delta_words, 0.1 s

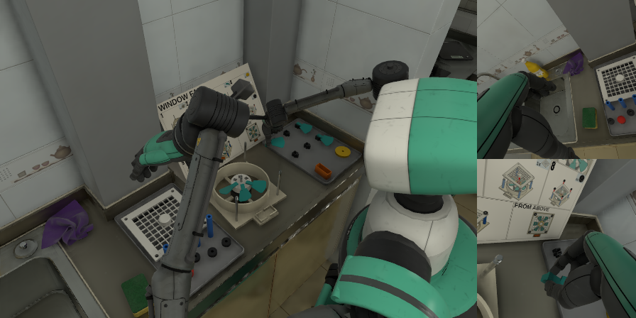R 108 827 974, 4 100 0, -1 0 100, 2, tips 15 34 124, 16 58 125, 7 45 63, -10 42 56, -22 41 51. L -108 472 446, 0 100 0, 87 0 -49, 96, tips 15 12 123, 21 -106 124, 4 -106 125, -13 -107 122, -28 -104 102. Base. Camera 1719, 0 69 73, 100 -1 0

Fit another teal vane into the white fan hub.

R left 17 up 4 near 31 ccw 9 close 2t501507498i501493498m500500500r500500500l500500500 L right 0 B500500500
